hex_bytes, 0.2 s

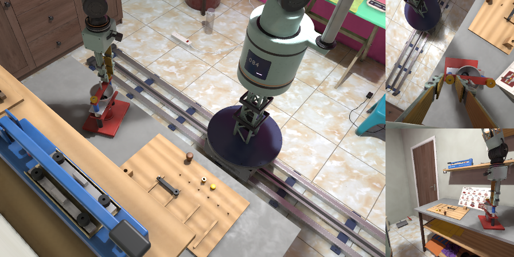R -289 1043 1041, 0 100 -1, -30 -1 -96, 38. Camera 1262, 6 80 59, 100 -7 0

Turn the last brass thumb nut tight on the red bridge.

8008008008048037CCC87
